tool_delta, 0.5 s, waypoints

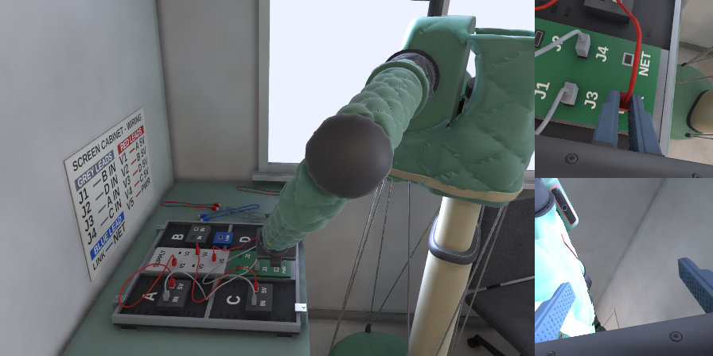R 399 486 1448, -40 -86 -32, -78 14 60, 110. L 35 709 963, 4 78 62, 100 0 -6, 11. Base. Camera 1664, 0 41 91, 100 -1 0

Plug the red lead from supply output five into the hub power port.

R500500500500500500500 L499499501500500500489 B500500500
